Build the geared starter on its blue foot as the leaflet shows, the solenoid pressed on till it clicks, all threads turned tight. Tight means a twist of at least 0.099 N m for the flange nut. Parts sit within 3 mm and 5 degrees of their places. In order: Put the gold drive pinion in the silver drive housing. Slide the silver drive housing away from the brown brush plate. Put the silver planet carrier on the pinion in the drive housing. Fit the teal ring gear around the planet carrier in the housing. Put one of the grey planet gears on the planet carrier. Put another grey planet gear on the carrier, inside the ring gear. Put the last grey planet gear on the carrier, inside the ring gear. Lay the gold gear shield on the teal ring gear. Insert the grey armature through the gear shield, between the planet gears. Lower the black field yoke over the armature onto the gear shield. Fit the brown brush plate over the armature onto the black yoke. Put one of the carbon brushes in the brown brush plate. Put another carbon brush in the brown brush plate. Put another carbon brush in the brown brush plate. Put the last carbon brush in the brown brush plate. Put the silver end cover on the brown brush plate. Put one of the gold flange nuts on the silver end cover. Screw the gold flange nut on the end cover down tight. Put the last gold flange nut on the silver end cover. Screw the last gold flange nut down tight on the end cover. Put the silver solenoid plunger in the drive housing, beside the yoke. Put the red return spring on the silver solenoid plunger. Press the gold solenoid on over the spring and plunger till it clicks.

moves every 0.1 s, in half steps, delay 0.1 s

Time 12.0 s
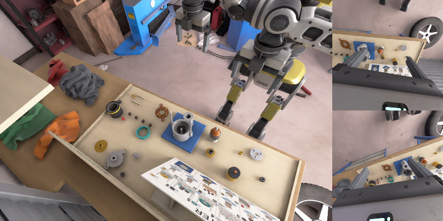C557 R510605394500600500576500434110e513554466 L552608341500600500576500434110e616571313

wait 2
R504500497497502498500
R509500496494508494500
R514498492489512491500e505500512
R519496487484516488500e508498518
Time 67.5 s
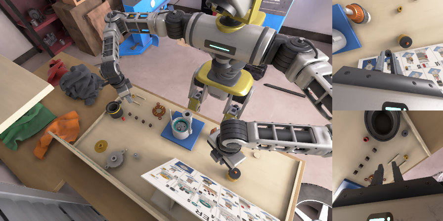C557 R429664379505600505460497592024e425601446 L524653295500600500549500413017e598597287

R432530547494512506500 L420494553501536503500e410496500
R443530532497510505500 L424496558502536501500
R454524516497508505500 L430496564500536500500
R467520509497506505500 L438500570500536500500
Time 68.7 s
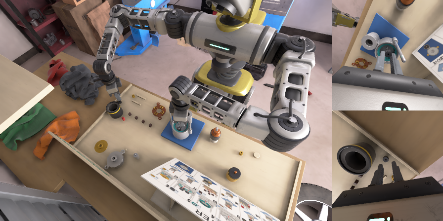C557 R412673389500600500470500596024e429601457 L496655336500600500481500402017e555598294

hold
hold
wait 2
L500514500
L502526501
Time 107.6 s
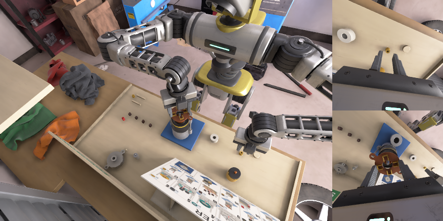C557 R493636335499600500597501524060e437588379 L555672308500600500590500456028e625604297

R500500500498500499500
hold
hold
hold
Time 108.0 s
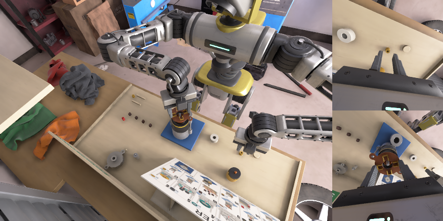C557 R493637335500600499597500524060e436589379 L555672308500600500590500456028e625604297

R500514500
R500526500
R500532500
R500532500
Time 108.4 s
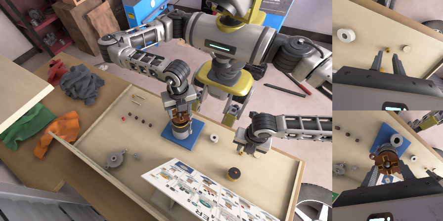C557 R493639335500600500597500524060e436590379 L555672308500600500590500456028e626604297

R500526500
R500518500
R500508500
hold
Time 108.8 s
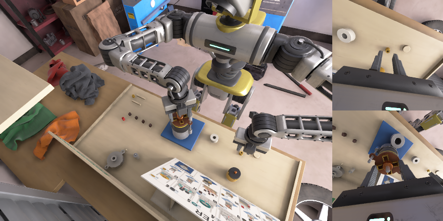C557 R493645335500600500597500524060e436593379 L555672308500600500590500456028e625604297

hold
R500506500500500500510
R500506500500500500508
hold
hold
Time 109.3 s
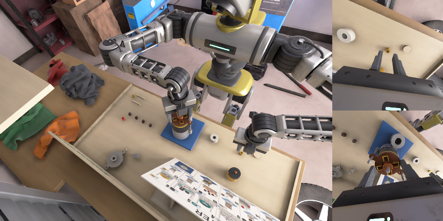C557 R493646335500600500597500524068e436593379 L555672308500600500590500456028e625604297

R498486499500502500500
R496466500500504500500
R479448504500514500500
R452442512500526500500
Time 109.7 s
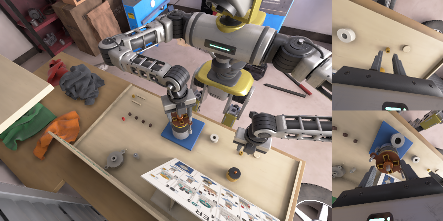C557 R492641335500600500598500522068e435590381 L555672308500600500590500456028e625604297

R430454518500532500486
R416478524500534500500
R413508524500534500482e463504573
R417538525502534501500
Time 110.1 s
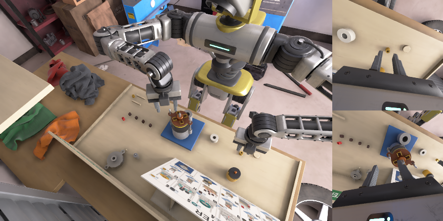C557 R476633340500600499600500497040e428589395 L555672308500600500590501456028e626604297

R427560523502536501486
R438574520500536500500
R449582517500534500500
R462588515500534500500
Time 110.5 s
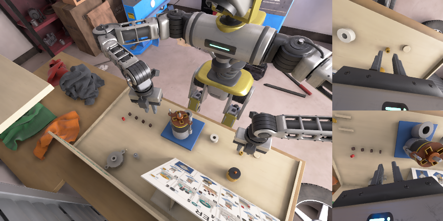C557 R463645344500600500597500474024e424594404 L555672308500600500590500456028e626604297

R473590512500534500500
R483584509500532500500
R493568505499524502500e501520503
R498548503499516502500e502516501
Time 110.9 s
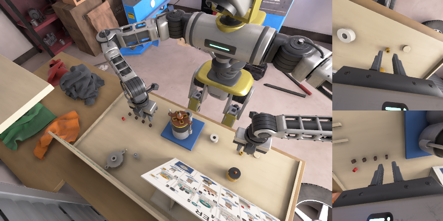C557 R456664347500600500587500451024e422603410 L555672308500600500590500456028e626604297

R502526501500510500500e501510498
R502512501
hold
hold
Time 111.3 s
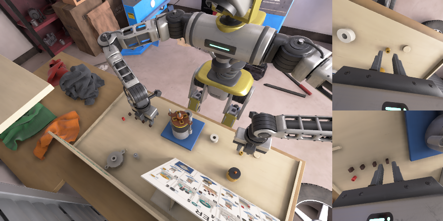C557 R456671347500600500582500443024e423605410 L555672308500600500590500456028e625604297

hold
hold
R499520502500502500500
R497540505
R500542504
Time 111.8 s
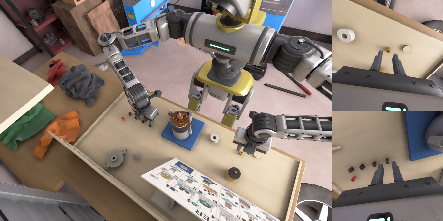C557 R456674348500600500582500443024e423607410 L555672308500600500590500456028e625604297

R499532502
R500518500
R500506500
hold
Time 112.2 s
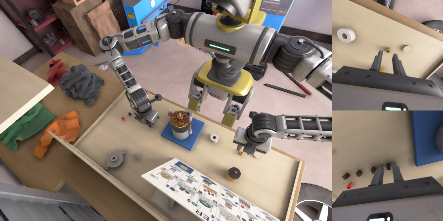C557 R456680348500600500582500443024e423609410 L555672308500600500590500456028e625604297

R502500501500500500490
hold
R500500500
hold
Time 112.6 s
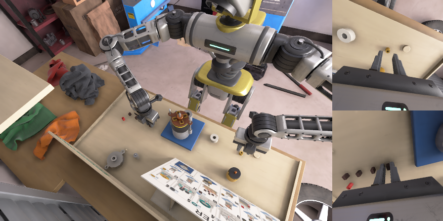C557 R456680348500600500582500443014e423609410 L555672308500600500590500456028e625604297

R500500500500500500486
hold
R500496500
R500476500
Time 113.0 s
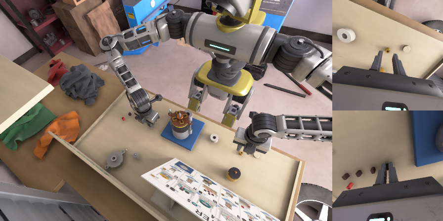C557 R456680348500600500582500443008e423609410 L555672308500600500590500456028e625604297

R503450502
R516428512500504500500
R532418520500510500500
R552422527500520500500e497462496
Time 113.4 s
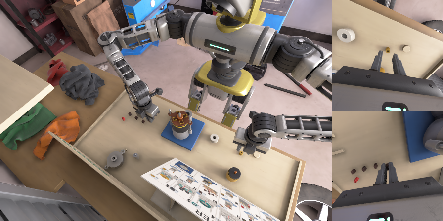C557 R458668350500600500581500441008e422605411 L555672308500600500590500456028e625604297

R569430527500530500500e501466482 Le500500500
R580438524502534501500
R585446516501534498500
R589454504501534498500
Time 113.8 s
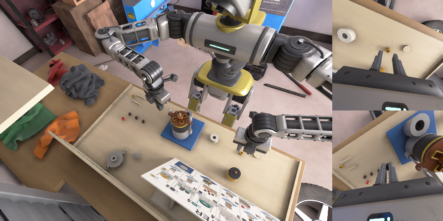C557 R474653355499600500566500425008e423598408 L555672308500600500590500456028e626604297

R592454492501534498500
R586456473500536500500
R577458454500536500500
R553464438501532498500
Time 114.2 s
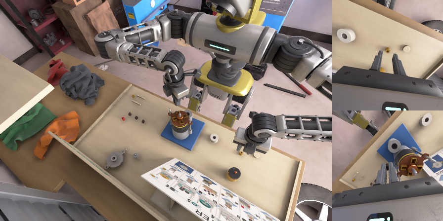C557 R495642350499600500541501409008e432591385 L555672308500600500590500456028e625604297

R531472433499528497500e539472451
R513482443498522499500e527480469
R502488460497514501500
R498494478
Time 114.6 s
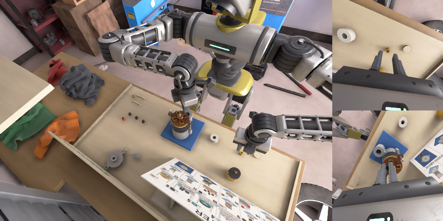C557 R499637338500600500525500403008e439587377 L555672308500600500590500456028e625604297

R499498493500502500500
hold
hold
hold
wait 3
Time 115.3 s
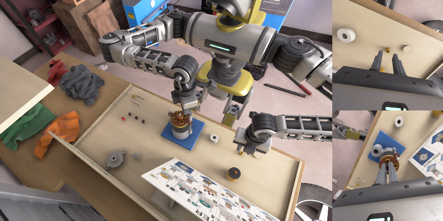C557 R499637337500600500524500403008e439587376 L555672308500600500590500456028e625604297

hold
R497516501
R496530503
R498526503
R500516500
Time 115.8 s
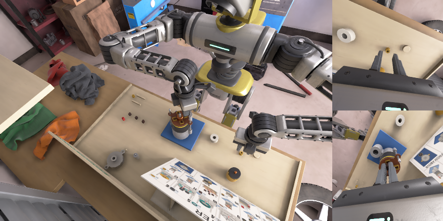C557 R499641337500600500525500403008e438589377 L555672308500600500590500456028e625604297

R500510500
R500508500
R500508500
hold
hold
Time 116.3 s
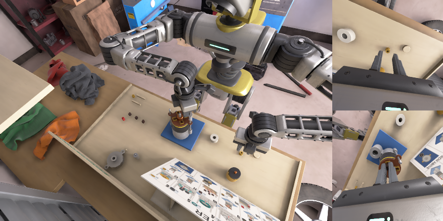C557 R499642337500600500524500403008e438590377 L555672308500600500590500456028e625604297

R500498500
R500492500
R500490500
R500496500
R498504499
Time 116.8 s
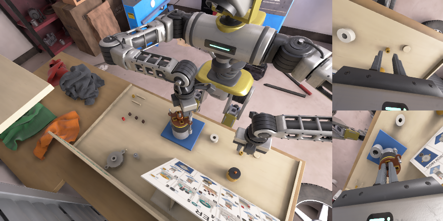C557 R499641337500600500525500403008e438589377 L555672308500600500590500456028e625604297

R500508500
R500510500
R500510500
hold
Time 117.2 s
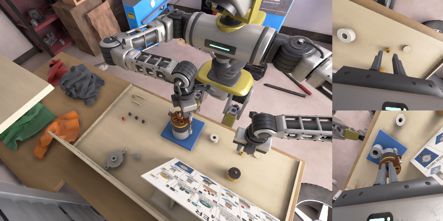C557 R499642337500600500524500403008e438590377 L555672308500600500590500456028e625604297

hold
hold
R500498500
R500492500
R500490500
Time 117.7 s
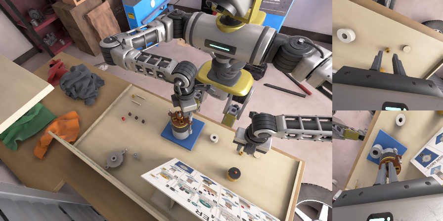C557 R499641337500600500524500403008e438590377 L555672308500600500590500456028e625604297

R500496500
R500504500
R500510500
R500510500
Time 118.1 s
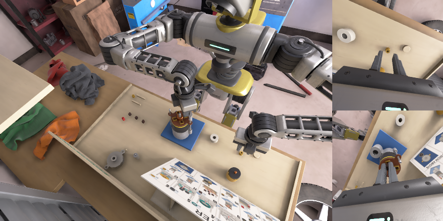C557 R499642337500600500524500403008e438590377 L555672308500600500590500456028e625604297

R500508500
hold
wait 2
R500492500
R500478500
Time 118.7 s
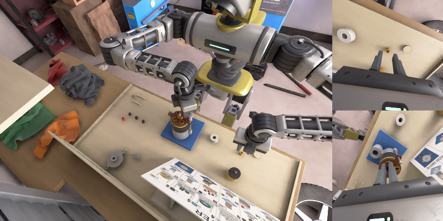C557 R499642337500600500524500403008e438590377 L555672308500600500590500456028e625604297

R500472500
R500476500
R498486499
hold
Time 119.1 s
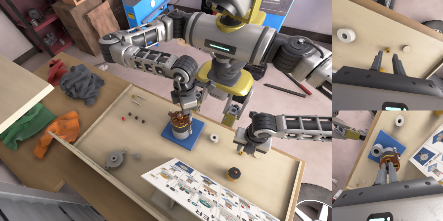C557 R499637337500600500525500403008e439588377 L555672308500600500590500456028e625604297

R500500500
hold
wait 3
R500516500
R500530500
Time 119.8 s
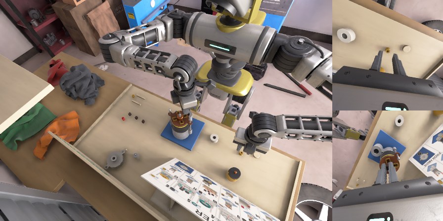C557 R499637337500600500524500403008e439587377 L555672308500600500590500456028e625604297

R500526500
R500516500
R500510500
R500508500
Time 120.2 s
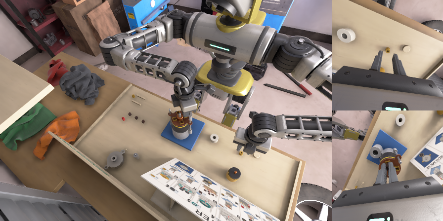C557 R499642337500600500524500403008e438590376 L555672308500600500590500456028e625604297

R500506500
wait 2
R500498500
R500492500
R500490500
hold
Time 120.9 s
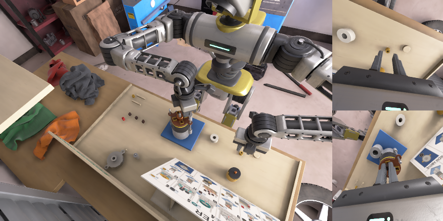C557 R499641337500600500524500403008e438590377 L555672308500600500590500456028e625604297

R500504500
R500508500
R500510500
R500510500
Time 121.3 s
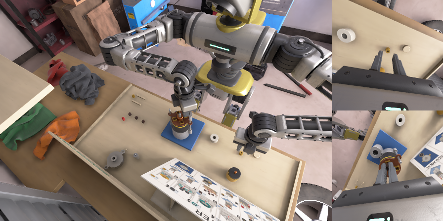C557 R499642337500600500524500403008e438590376 L555672308500600500590500456028e625604297

hold
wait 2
R500498500
R500492500
R500490500
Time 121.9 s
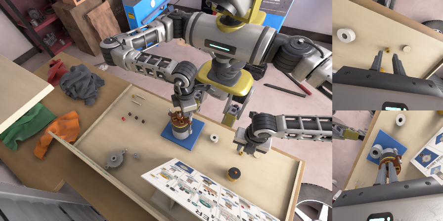C557 R499642337500600500524500403008e438590376 L555672308500600500590500456028e625604297

hold
R500504500
R500508500
R500510500
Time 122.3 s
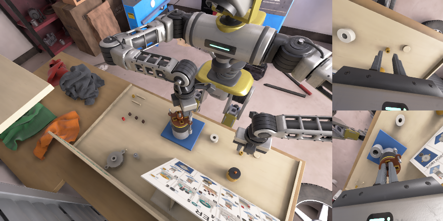C557 R499641337500600500524500403008e438590376 L555672308500600500590500456028e625604297

R500510500
hold
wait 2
R500498500
R500492500
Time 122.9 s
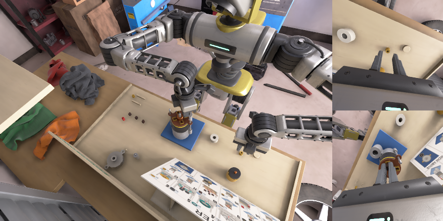C557 R499642337500600500524500403008e438591376 L555672308500600500590500456028e625604297

R499490502
R500496504
R501504503
R500508500
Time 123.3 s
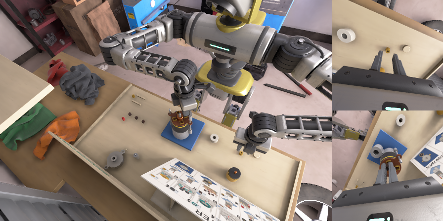C557 R499641338500600500524500403008e438590377 L555672308500600500590500456028e625604297

R500510500
R500508500
R500506500
hold
hold
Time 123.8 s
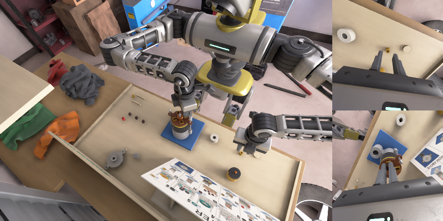C557 R499642338500600500524500403008e438591377 L555672308500600500590500456028e625604297

R500492500
R500478500e501480503
R500470500
R499476502
R500486500
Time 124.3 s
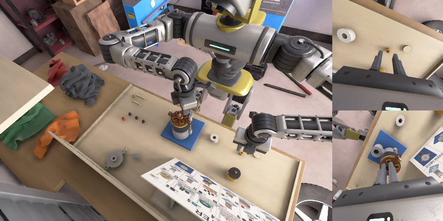C557 R499638338500600500525500403008e438587377 L555672308500600500590500456028e625604297

hold
hold
hold
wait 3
R499516497
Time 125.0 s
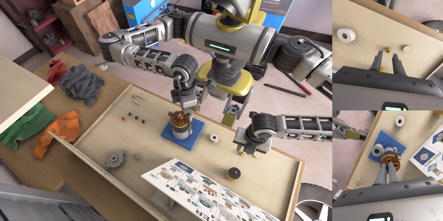C557 R499637338500600500524500403008e439587377 L555672308500600500590500456028e625604297

R501530494
R500528496
R501516498
R500510500
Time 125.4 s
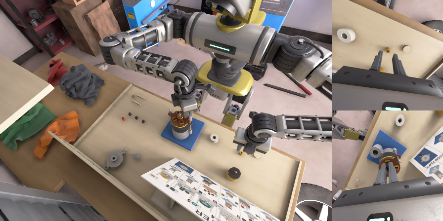C557 R499641337500600500524500403008e439590376 L555672308500600500590500456028e625604297

R500508500
R500506500
hold
hold
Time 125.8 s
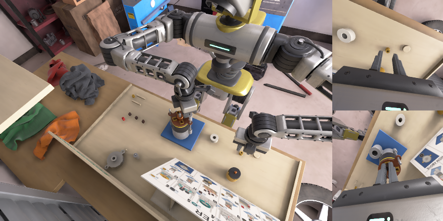C557 R499643337500600500524500403008e439590376 L555672308500600500590500456028e625604297

hold
R502502501
R502506501
hold
R500502500500500500510
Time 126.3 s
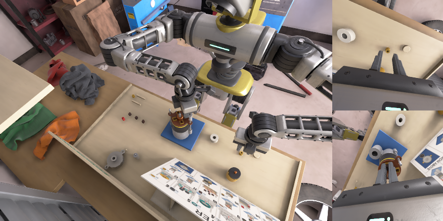C557 R499644337500600500524500403008e439591376 L555672308500600500590500456028e625604297

R500500500500500500507
hold
hold
R500496500
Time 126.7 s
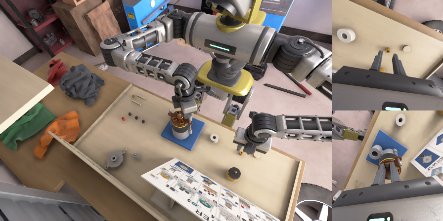C557 R499644337500600500524500403015e439591376 L555672308500600500590500456028e625604297

R501478503
R497456505500496500500
R482446524500486500500
R465450547500478500500
